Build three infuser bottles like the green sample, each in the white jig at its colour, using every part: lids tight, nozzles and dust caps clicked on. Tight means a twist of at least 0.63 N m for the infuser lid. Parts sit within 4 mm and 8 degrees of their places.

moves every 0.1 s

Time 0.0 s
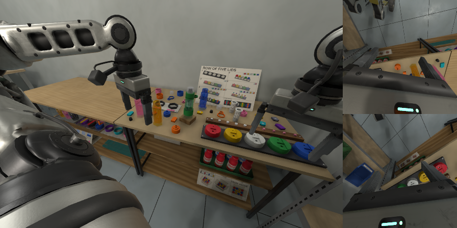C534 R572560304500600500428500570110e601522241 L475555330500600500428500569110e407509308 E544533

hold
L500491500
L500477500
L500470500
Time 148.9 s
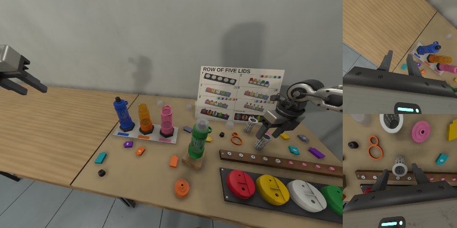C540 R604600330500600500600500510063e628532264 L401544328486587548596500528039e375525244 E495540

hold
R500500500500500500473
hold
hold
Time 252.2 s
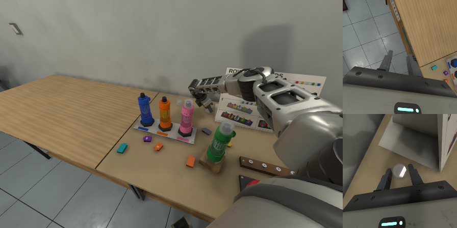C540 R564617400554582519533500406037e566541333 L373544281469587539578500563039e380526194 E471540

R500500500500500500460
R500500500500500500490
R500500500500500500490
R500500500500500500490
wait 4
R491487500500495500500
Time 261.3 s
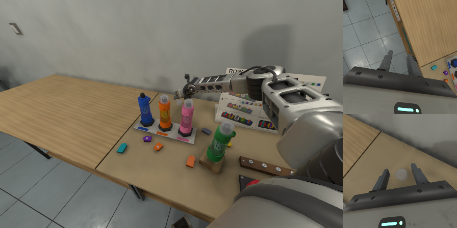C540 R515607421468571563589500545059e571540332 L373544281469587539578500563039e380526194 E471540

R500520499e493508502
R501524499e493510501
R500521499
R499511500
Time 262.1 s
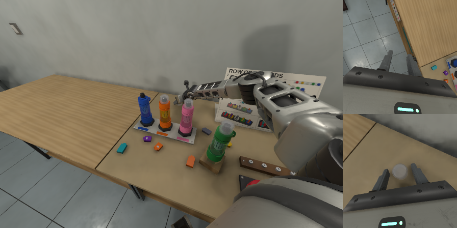C540 R515616420468571563589500545054e568544332 L373544281469587539578500563039e380526195 E471540

R500500500500500500460
R500500500500500500490
R500500500500500500490
R500500500500500500490
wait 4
R500484500
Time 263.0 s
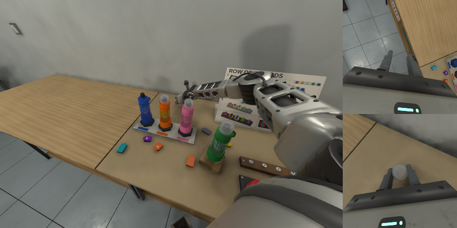C540 R515616420468571563589500545036e568544332 L373544281469587539578500563039e380526194 E471540

R499467499
R495454493
R488449486
R479450479
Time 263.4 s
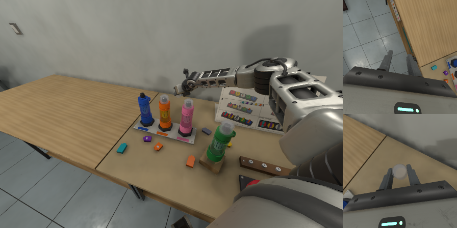C540 R512595416468570563589500545036e574534331 L373544281469587539578500563039e380526195 E471540

R472455473e505475497
R468462468
R465467464
R464469463
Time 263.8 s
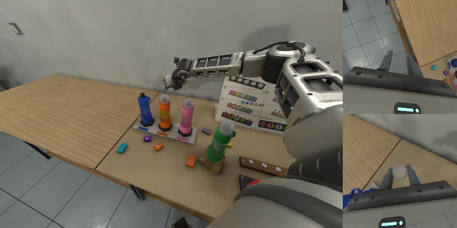C540 R497579402468570563589500545036e575525330 L373544281469587539578500563039e380526195 E471540

R463471463
R462472462e483482502
R462473462e479480502
R462474462e476482502
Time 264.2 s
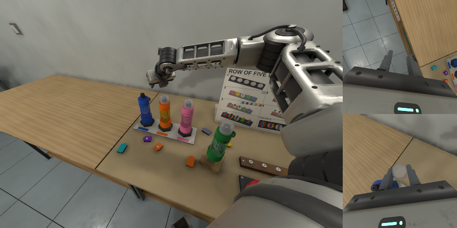C540 R481567385468571563589500545036e568518331 L373544281469587539578500563039e380526195 E471540

R464479463e474484501
R472491471
R481501480
R490504490
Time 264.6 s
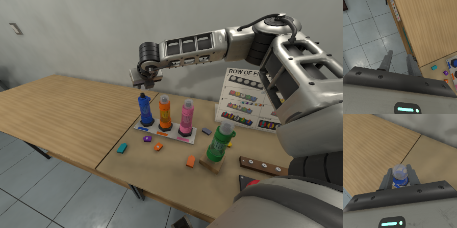C540 R470563373468571563589500545036e559513331 L373544281469587539578500563039e380526194 E471540

hold
hold
hold
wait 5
R496502497
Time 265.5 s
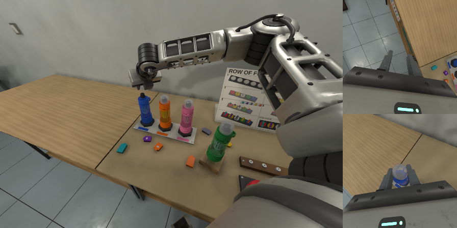C540 R470563373468571563589500545036e558514331 L373544281469587539578500563039e380526194 E471540

R493504494
R494505495
R497507498
R500510500
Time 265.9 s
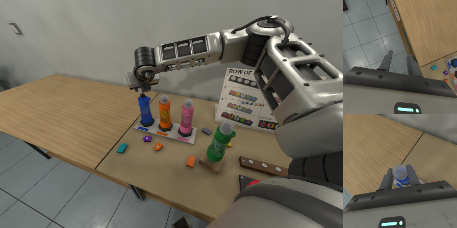C540 R468566372468571563589500545036e556515332 L373544281469587539578500563039e380526195 E471540

R500512500
R500512500
R500512500
R500512500
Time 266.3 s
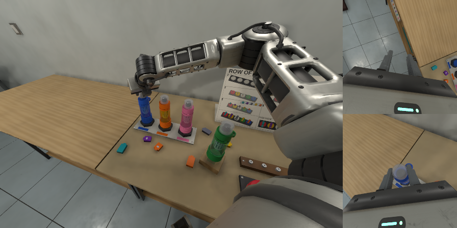C540 R468571372468571563589500545036e556517332 L373544281469587539578500563039e380526194 E471540

R500512499
R500511500
R501513500
R501513500
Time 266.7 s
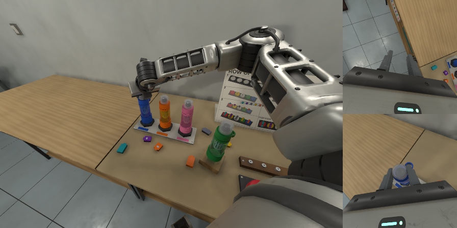C540 R467573372467570564589500545036e555519333 L373544281469587539578500563039e380526195 E471540

R501511501
R501504501e499496499
R501496501
R500494500
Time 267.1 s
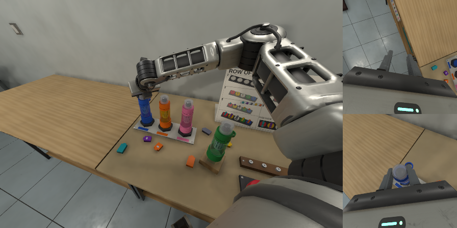C540 R468573371468570563589500545036e556517332 L373544281469587539578500563039e380526194 E471540

hold
hold
R500499500
hold
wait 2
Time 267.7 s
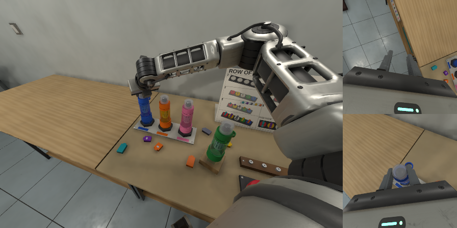C540 R468571372468571563589500545036e555517332 L373544281469587539578500563039e380526194 E471540

R500502500
R500505500
hold
R501501499500500499519
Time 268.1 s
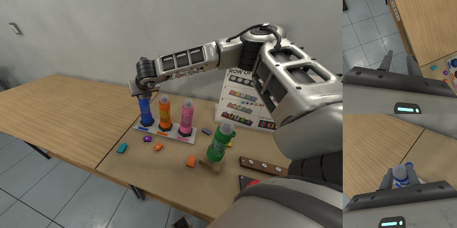C540 R468573372468571563589500545036e555517332 L373544281469587539578500563039e380526194 E471540

hold
hold
hold
hold
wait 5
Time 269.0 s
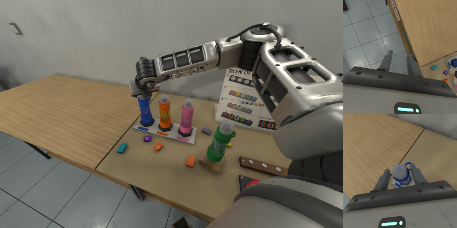C540 R468573371469571563589500545055e555517332 L373544281469587539578500563039e380526194 E471540

R504486491
R512473484
R530468488498501499500
R548470497495503498500
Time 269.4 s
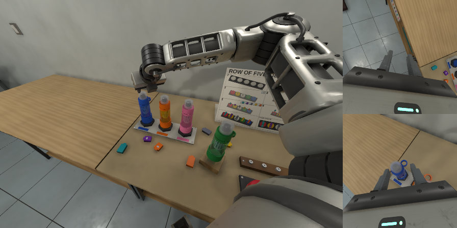C540 R477562367470572562590500544055e563513330 L373544281469587539578499563039e380526195 E471540

R559475502493504497500e550493484
R562479502492504497500e550497481
R563480501492505496500
R564481501492505496500
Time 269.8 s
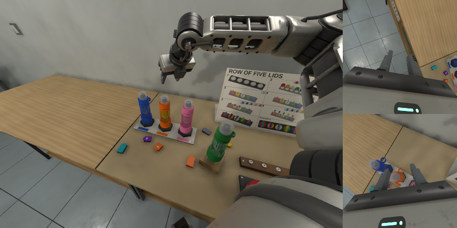C540 R504552368477580555592500538055e584512323 L373545281469587539578500563039e380526194 E471540

R563482502492504497500
R561482502493504497500
R551485501494504497500
R537489500495503498500
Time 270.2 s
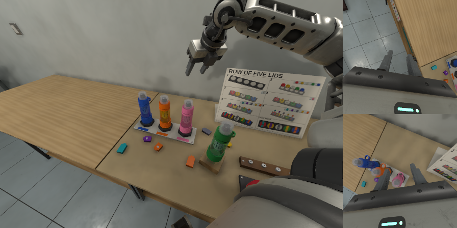C540 R528545368483586549594500533055e599518314 L373545281469587539578500563039e380526194 E471540

R520495501
hold
hold
R500500500
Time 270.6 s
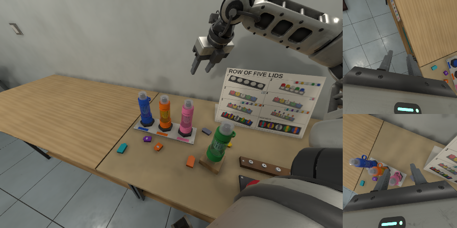C540 R531544368484586548595500533055e602519312 L373545281469587539578500563039e380526194 E471540

hold
hold
hold
hold
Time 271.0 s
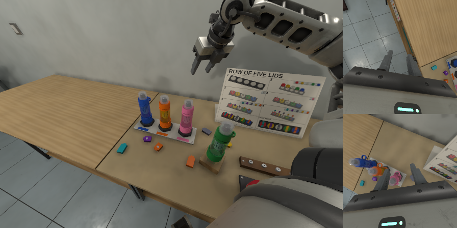C540 R531544368484586548595500532055e601519312 L373545281469587539578500563039e380526194 E471540

hold
hold
hold
hold
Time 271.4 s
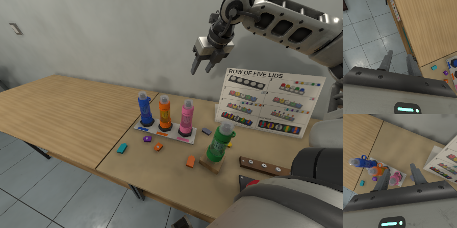C540 R531544368484586548595500532055e601519312 L373545281469587539578500563039e380526194 E471540

done
